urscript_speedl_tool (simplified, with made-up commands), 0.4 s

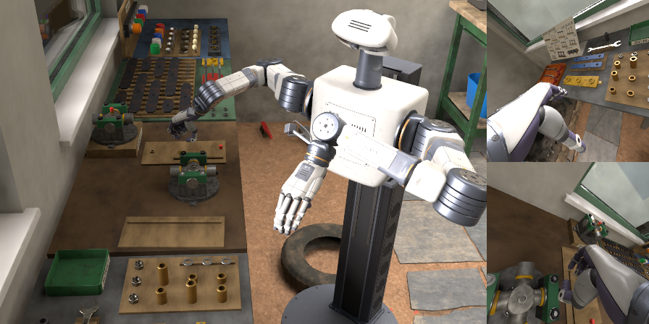R -203 934 1652, 0 100 0, -91 0 42, 13, tips 17 27 106, 17 67 108, 7 44 74, -10 40 66, -22 39 59. L 125 785 1035, 0 100 0, 66 0 75, 96, tips 15 12 123, 21 -106 124, 4 -106 125, -13 -107 122, -28 -104 102. Base. Camera 1085, 0 52 85, 100 -1 0

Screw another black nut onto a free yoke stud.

right: speedl(in_tool([-0.094, 0.021, 0.033, 0.01, -0.01, -0.77]), a=5)
right: rq_move(218)
right: set_thumb([0.000, 0.000, 0.000])
right: set_index([0.000, 0.000, 0.000])
right: set_middle([0.000, 0.000, 0.000])
right: set_ring([0.000, 0.000, 0.000])
right: set_little([0.000, 0.000, 0.000])
left: speedl(in_tool([0.000, 0.000, 0.000, 0.00, 0.00, 0.00]), a=5)
left: rq_move(0)
left: set_thumb([0.000, 0.000, 0.000])
left: set_index([0.000, 0.000, 0.000])
left: set_middle([0.000, 0.000, 0.000])
left: set_ring([0.000, 0.000, 0.000])
left: set_little([0.000, 0.000, 0.000])
set_base([0.000, 0.000, 0.000])
